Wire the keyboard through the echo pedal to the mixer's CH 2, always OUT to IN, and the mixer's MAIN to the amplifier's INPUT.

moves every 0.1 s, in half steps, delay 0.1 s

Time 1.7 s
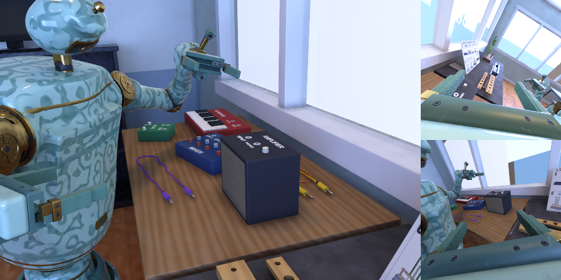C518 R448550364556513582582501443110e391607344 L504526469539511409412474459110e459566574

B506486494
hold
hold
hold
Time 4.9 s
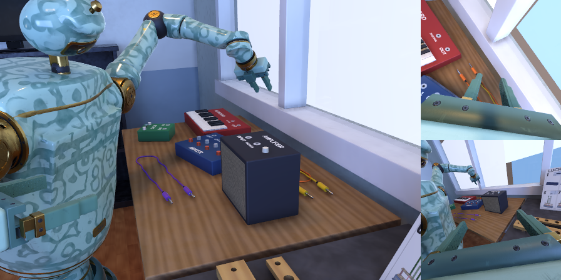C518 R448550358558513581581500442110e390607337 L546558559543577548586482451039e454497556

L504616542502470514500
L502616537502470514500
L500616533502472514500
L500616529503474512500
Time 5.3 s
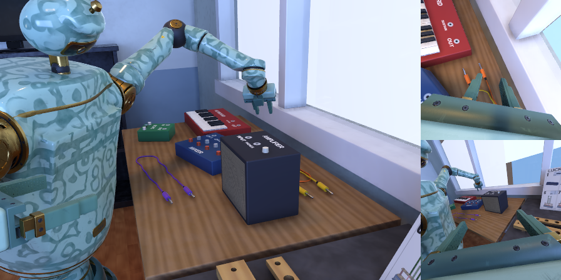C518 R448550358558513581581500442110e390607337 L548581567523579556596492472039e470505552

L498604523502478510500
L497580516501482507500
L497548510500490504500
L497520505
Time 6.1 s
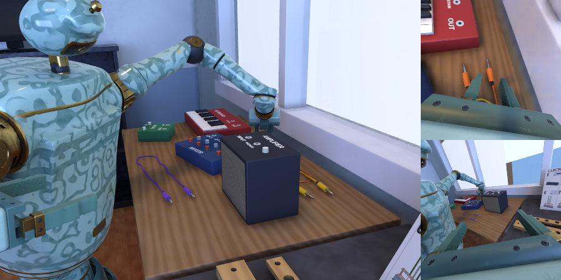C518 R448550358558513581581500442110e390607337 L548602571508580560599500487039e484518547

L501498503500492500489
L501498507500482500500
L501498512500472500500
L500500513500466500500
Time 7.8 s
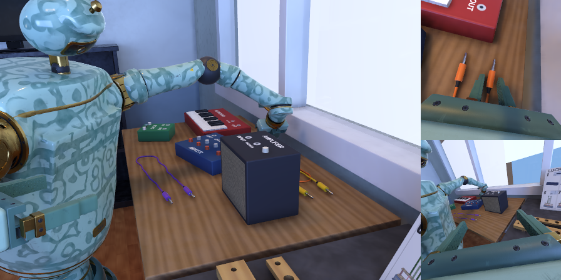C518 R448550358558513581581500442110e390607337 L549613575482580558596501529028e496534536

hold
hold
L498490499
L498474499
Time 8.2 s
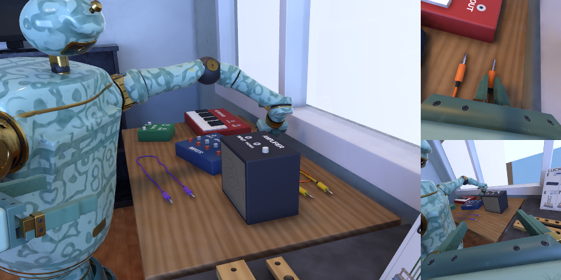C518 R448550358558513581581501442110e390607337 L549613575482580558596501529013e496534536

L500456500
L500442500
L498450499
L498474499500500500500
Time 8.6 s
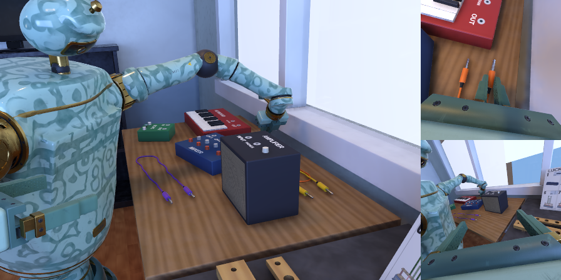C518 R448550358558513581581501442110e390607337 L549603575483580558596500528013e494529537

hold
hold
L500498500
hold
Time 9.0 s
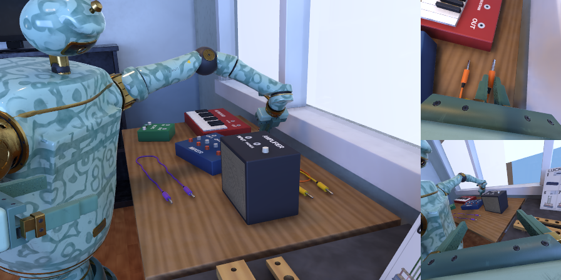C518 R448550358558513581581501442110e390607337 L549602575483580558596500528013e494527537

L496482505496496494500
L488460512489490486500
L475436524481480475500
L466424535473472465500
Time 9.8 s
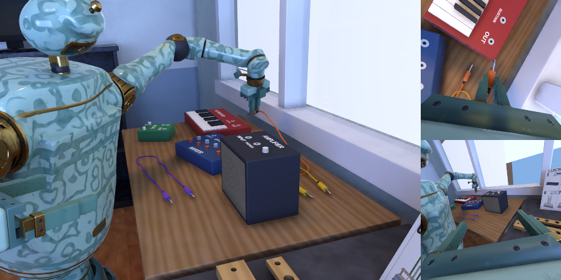C518 R448550358558513581581500442110e390607337 L540582586504595531580479557013e470517559

L474488532475474468500
L478492527477476469500e431534538
L482496523477478469500e438510523
L482496524477478469500e440490514
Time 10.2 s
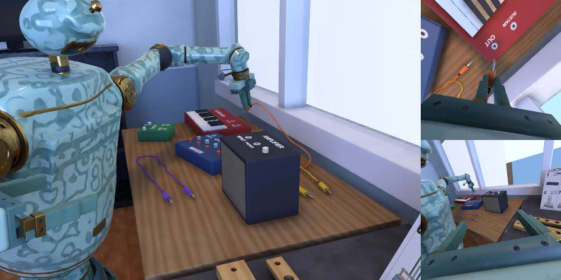C518 R448550358558513581581501442110e390607337 L534580594522596515561474575013e452525571

L478500527473472465500e437484512
L476504533469468458500
L477508533466466455500
L481512531464464454500
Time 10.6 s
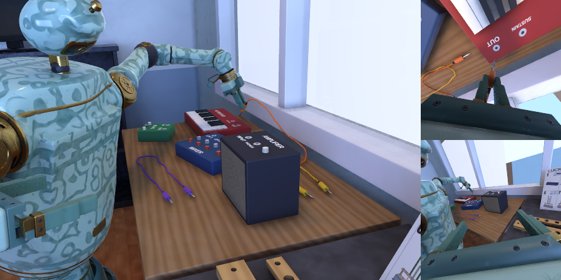C518 R448550358558513581581500442110e390607337 L530580600547588503537477590013e439523574

L486516524466464455500
L488518521465466457500
L492514516473472465500
L495510511482480473500
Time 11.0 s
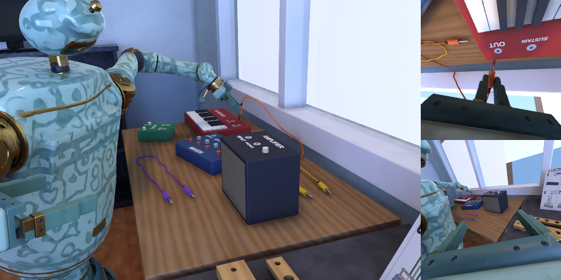C518 R448550358558513581581501442110e390607337 L527584605572569498508494599013e426527576

L497506505489490486500
hold
hold
hold
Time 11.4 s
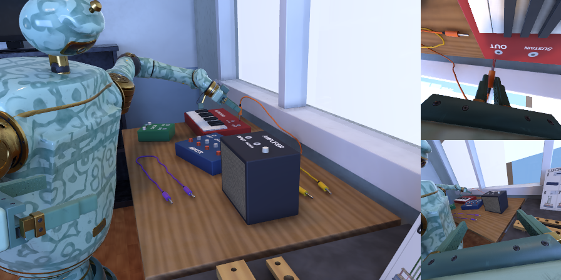C518 R448550358558513581581500442110e390607337 L526585607578562499501500600013e422531576

hold
hold
L499498497
hold
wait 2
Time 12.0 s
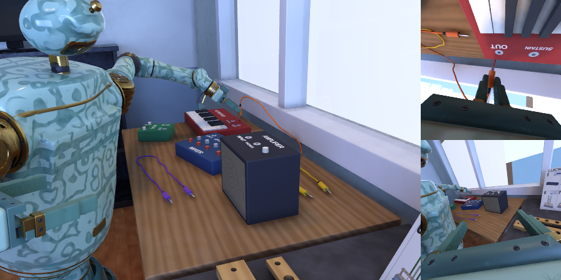C518 R448550358558513581581500442110e390607337 L526585606578563499501500600013e421531576

hold
hold
L496500505501500494500
L491502509501500489500
L491508509
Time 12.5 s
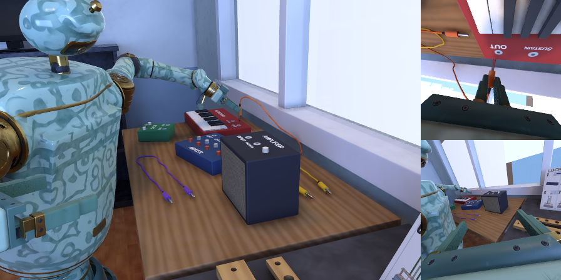C518 R448550358558513581581501442110e390607337 L526585607580561499501500600013e421532576

L494512508
L496514503
L497514501
L498512499
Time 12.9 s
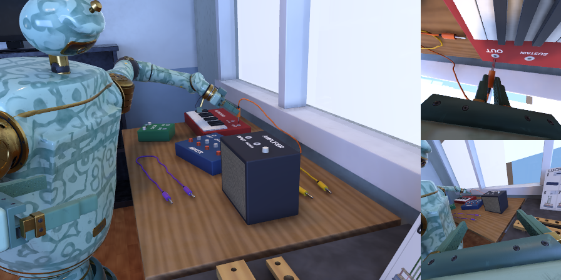C518 R448550358558513581581501442110e390607337 L525588608581559499501500600013e419535577

L500510500
L500512500e497516501
L500512500e497516501
Le500506500
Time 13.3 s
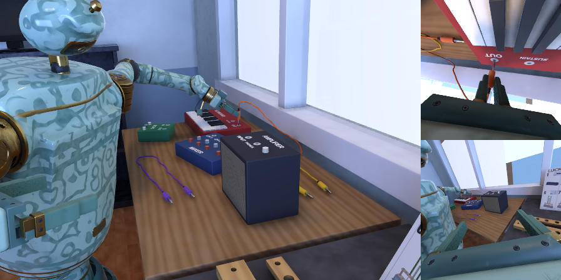C518 R448550358558513581581500442110e390607337 L525591608581559499501500600013e420537577

hold
hold
hold
L498510499
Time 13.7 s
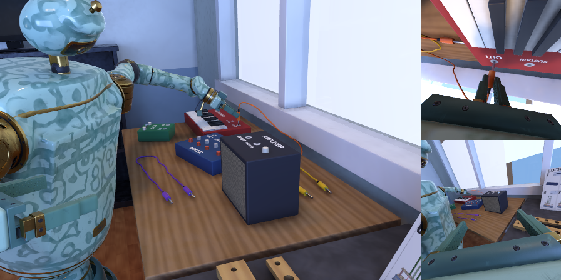C518 R448550358558513581581500442110e390607337 L525591608581559499501500600013e420537577

L500518500
L500524500
L500528500500500500500
L500528500
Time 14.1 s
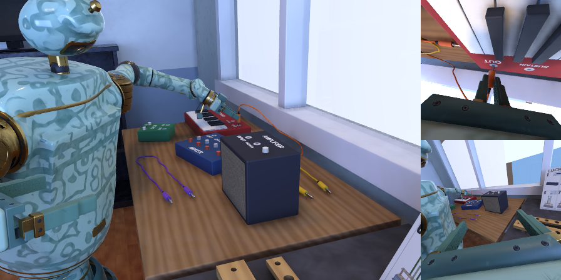C518 R448550358558513581581500442110e390607337 L525594608581558499501500600013e420539577

L500534500
L500532500
hold
hold
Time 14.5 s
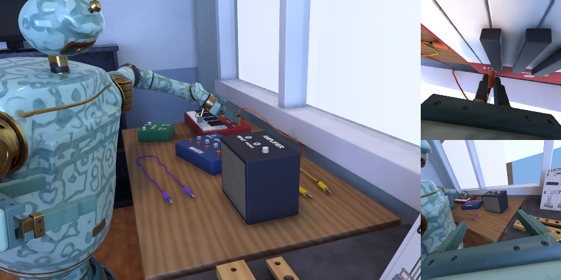C518 R448550358558513581581501442110e390607337 L525597608582557499501500600013e420541577

L498504499
L497498501499500502500
L497496501
L498496499500500500500
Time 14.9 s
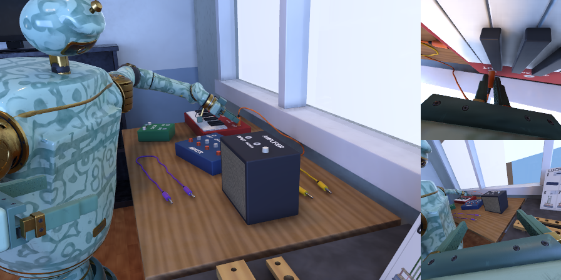C518 R448550358558513581581501442110e390607337 L525597608582558499501500600013e420541577

hold
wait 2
L497498501500500500517
hold
hold
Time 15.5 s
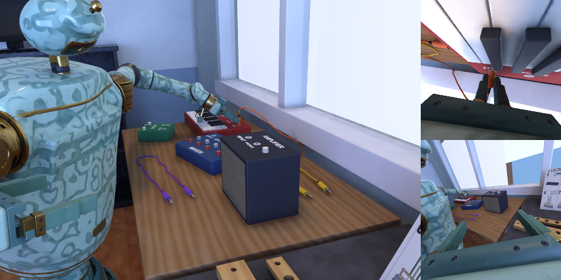C518 R448550358558513581581500442110e390607337 L525597608582558499501500600027e420541577

L498500499
L498500499
L487490500
L475478501
L458462500
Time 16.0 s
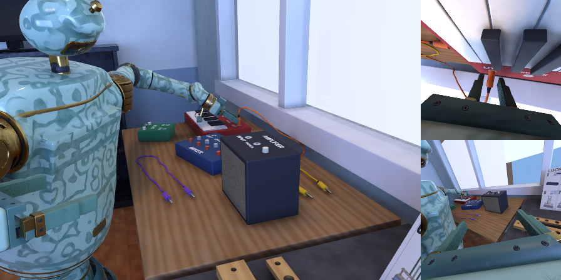C518 R448550358558513581581501442110e390607337 L524597608582558499501500600030e419540577

L451448496500502500540
L466428484505508507540
L490412466512514512540e486432487
L510412447519522520529
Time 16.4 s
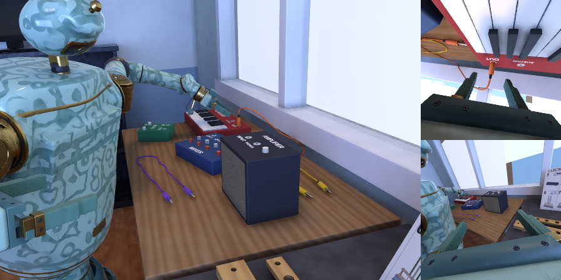C518 R448550358558513581581500442110e390607337 L515586607581559499503498600071e410532575

L521422437523528526500
L531444431527534531500
L536466429531536533500
L539488432532538535500
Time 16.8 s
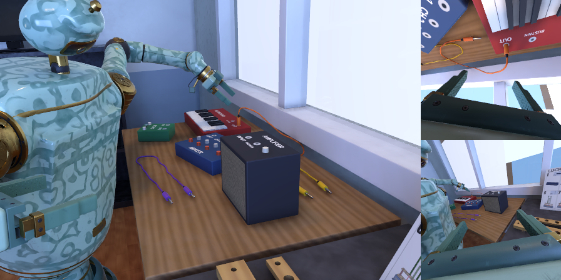C518 R448550358558513581581500442110e390607337 L518571596571571496519486597100e416516572

L538504439532538535500
L534518448532538535500
L530528452533538533500
L527538457533538533500
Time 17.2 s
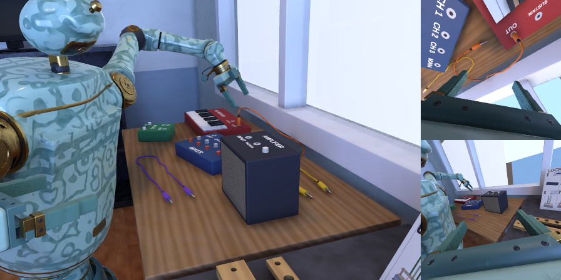C518 R448550358558513581581501442110e390607337 L527569581546589500554473580100e433507569

L524544463532538535500
L522550468534538536500
L519556474534538536500
L515560478533538533500
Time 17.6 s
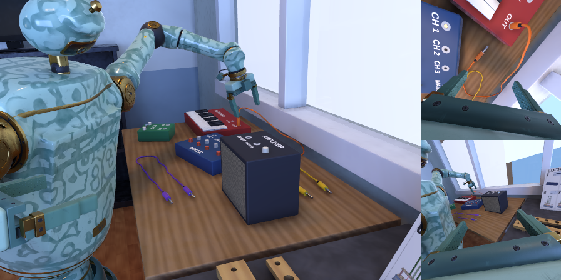C518 R448550358558513581581500442110e390607337 L533579572523596513580474554100e452505563

L511564481532538535500
L510566485532538535500
L508568488531536533500
L505558494525530526500
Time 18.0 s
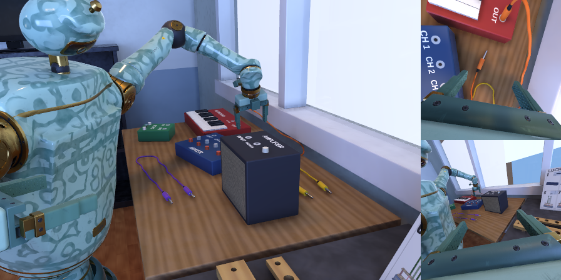C518 R448550358558513581581500442110e390607337 L537592568504595532596488525100e471505552

L502540496517522519500
L500518500509512509500
hold
L497500501500500500500
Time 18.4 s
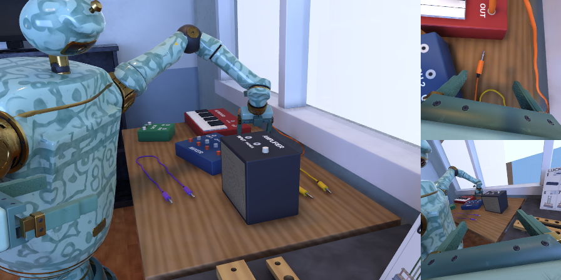C518 R448550358558513581581501442110e390607337 L538602567497589545600500507100e482509544

hold
hold
L501508512
L502518523
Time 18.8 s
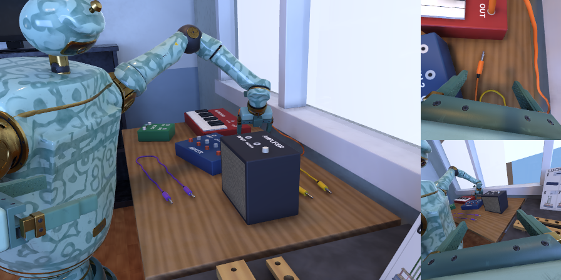C518 R448550358558513581581501442110e390607337 L538602567497589545600500507100e482509544

L501534529
L500544527
L499542517
L499530506
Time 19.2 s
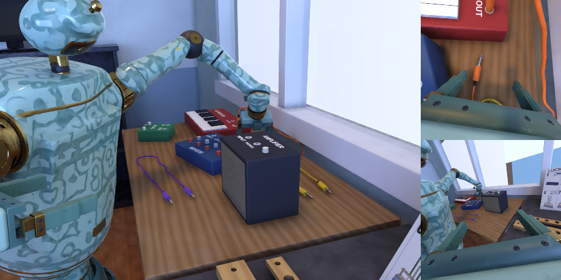C518 R448550358558513581581501442110e390607337 L538608572496589545600500507100e483514546

L500516500
L500508500
hold
hold
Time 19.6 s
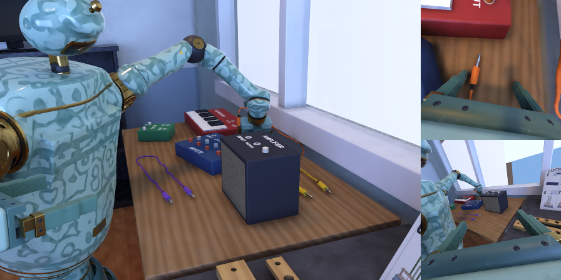C518 R448550358558513581581501442110e390607337 L538613573496589545600500507100e485517546

L498498499501498498460
L498498499500498500460
L500498500500500500460
L500500500500500500460
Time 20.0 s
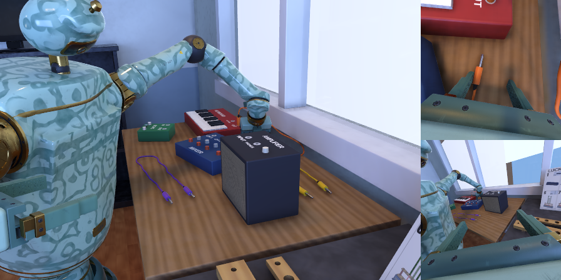C518 R448550358558513581581500442110e390607337 L538613573496589545600500508059e485517546

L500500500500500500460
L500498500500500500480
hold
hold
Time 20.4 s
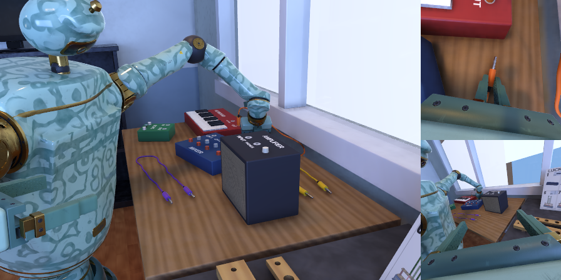C518 R448550358558513581581501442110e390607337 L538613573496589545600500508013e485518546

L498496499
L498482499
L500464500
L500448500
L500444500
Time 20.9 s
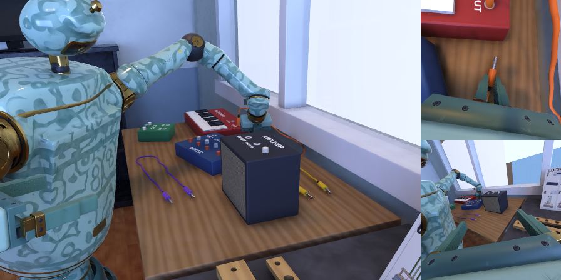C518 R448550358558513581581501442110e390607337 L538611572497589545600500508013e484515546

L498462499
hold
hold
hold
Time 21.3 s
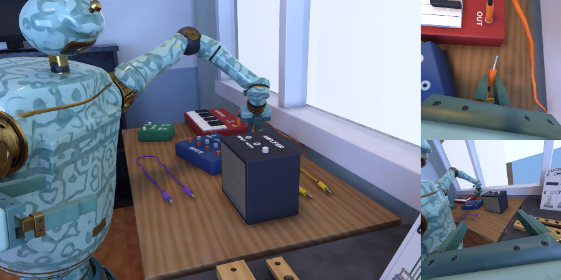C518 R448550358558513581581500442110e390607337 L538602572497589545600500508014e481511546

L485480508495496493500
L465460517486490487500
L441448525481484480500
L427446532477480478500
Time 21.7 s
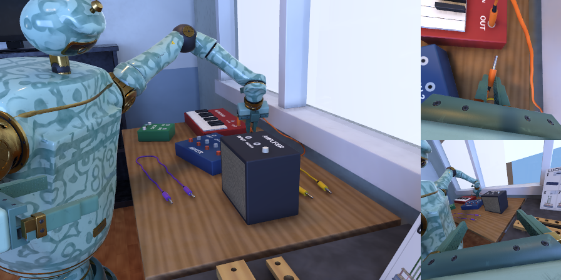C518 R448550358558513581581501442110e390607337 L535598574500591542599495511013e475508550

L418450536475478474500
L415456539475478474500
L409464541474478476500
L409470543474478476500
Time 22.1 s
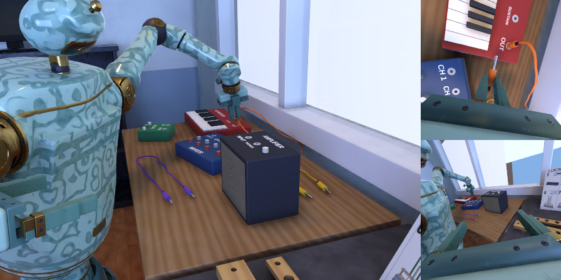C518 R448550358558513581581501442110e390607337 L521588581511595528595482525013e448502562

L407474546473476474500
L406478548473474474500
L406482548472474471500
L408484549470474470500
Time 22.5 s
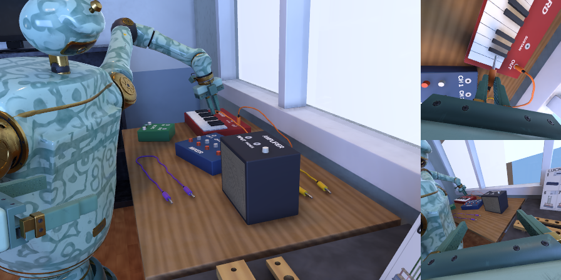C518 R448550358558513581581501442110e390607337 L500582592528595511583470547013e422501565

L409488547468474469500
L410492550469472467500e389566491
L410494550468470465500e397580488
L413498547466470464500
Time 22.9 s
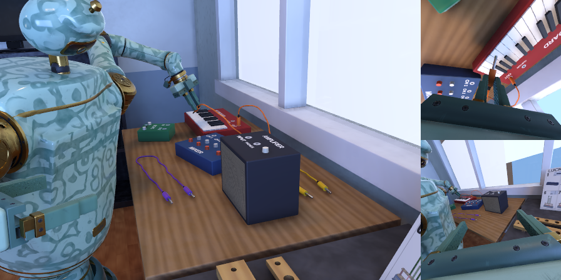C518 R448550358558513581581501442110e390607337 L480580602549587498564466569013e397511564

L428502539468474469500e441558485
L444504529473478474500e479506488
L451504528475480474500e506470492
L449504533474476472500e504482497
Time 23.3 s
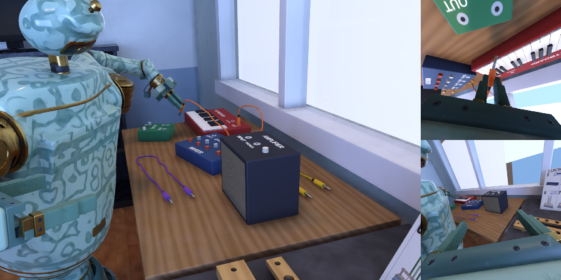C518 R448550358558513581581500442110e390607337 L466580610567574492544470585013e384522561

L444506538468470465500e491516500
L447510537464466460500e481540502
L454510531464468460500e481550502
L467510522469474467500e486544502
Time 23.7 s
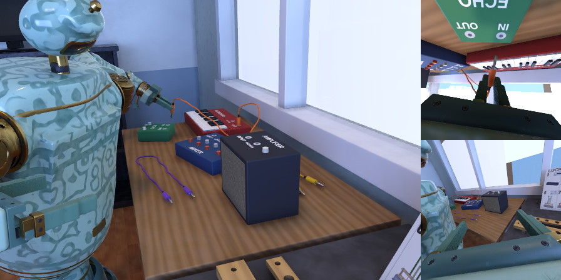C518 R448550358558513581581500442110e390607337 L453582618585551493517484597013e383523561

L480508515477480478500e491532500
L489504508488488488500e496516500
Le498506499
hold
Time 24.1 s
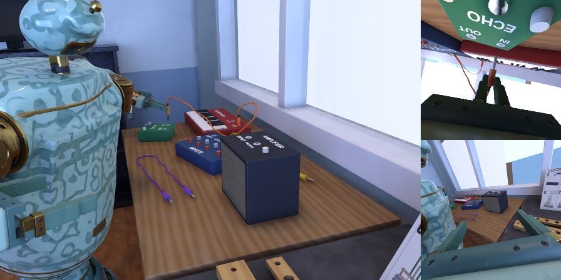C518 R448550358558513581581501442110e390607337 L448584621594535499501500600013e381530561

hold
hold
L500500500
hold
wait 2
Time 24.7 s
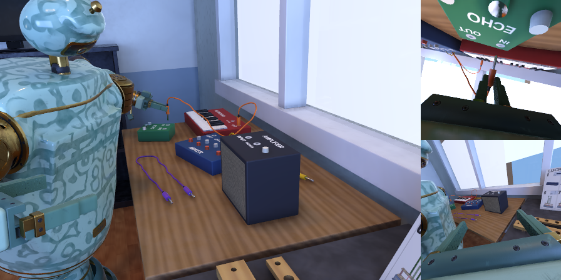C518 R448550358558513581581500442110e390607337 L448584621594534499501499600013e381530561

L495502502501500494500
L492506503503500490500
L491512505502500492500
L494516504
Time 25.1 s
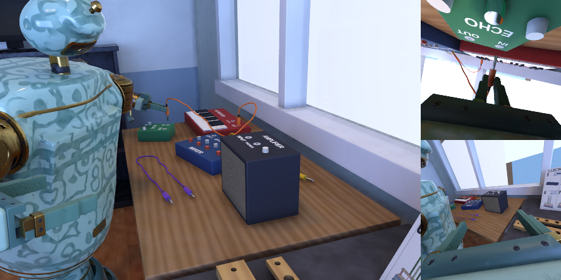C518 R448550358558513581581500442110e390607337 L447585622595530500501498600013e380533561

L497518501
L500514500
L500512500
L500512500
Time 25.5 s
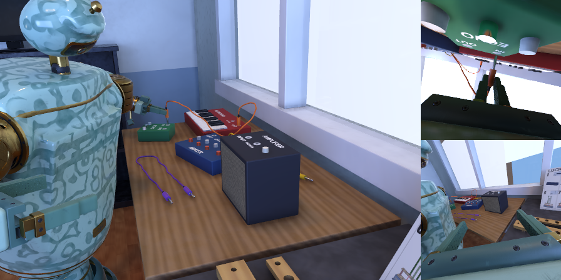C518 R448550358558513581581500442110e390607337 L447588622595530500501498600013e380536561

L498512499
L498512499
hold
hold
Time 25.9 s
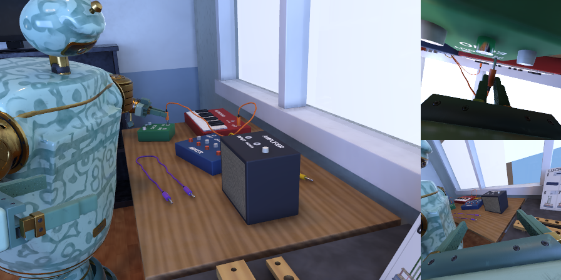C518 R448550358558513581581500442110e390607337 L447591622595530500501498600013e380538562

hold
L500508500
L500518500
L500524500
L500528500
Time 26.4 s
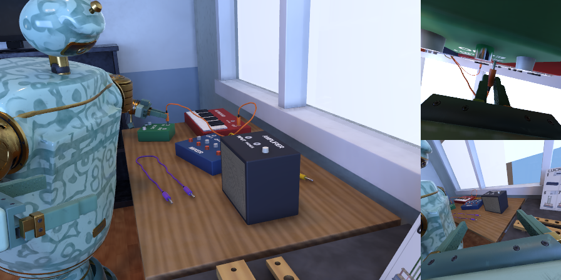C518 R448550358558513581581500442110e390607337 L447592622596529500501498600013e381540562

L500528500
L500532500
L500530500
hold
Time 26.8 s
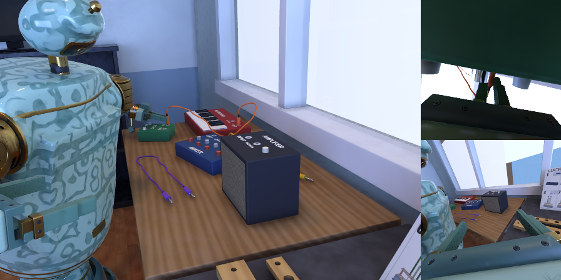C518 R448550357558513581581501442110e390607337 L447596622596528500500498600013e381543562

hold
L498506499
L498498499499502502500
hold
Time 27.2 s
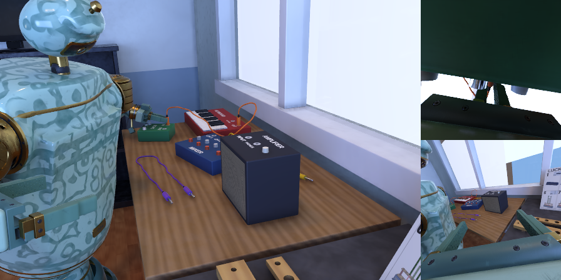C518 R448550358558513581581501442110e390607337 L447597622596528500500498600013e381544562

L498496499
hold
hold
L498498499
L498500499500500500516
